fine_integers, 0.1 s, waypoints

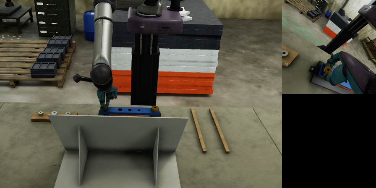R 534 -195 73, 0 -1 -100, -99 10 0, 24, tips 16 27 124, 24 66 125, 6 66 125, -10 43 56, -22 42 51. Base. Camera 1648 -75 771, -87 3 -49, 1 100 4
53422,-19473,7315,21028,-23316,81,2386,1559,2722,12418,2364,6578,12490,573,6639,12509,-1000,4338,5578,-2172,4154,5111,0,0,0

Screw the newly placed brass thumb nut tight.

53471,-19596,7232,12945,-28674,47,931,1703,4498,11878,2240,5849,12290,563,5880,12188,-1013,4368,5552,-2096,4064,5213,-12,27,1
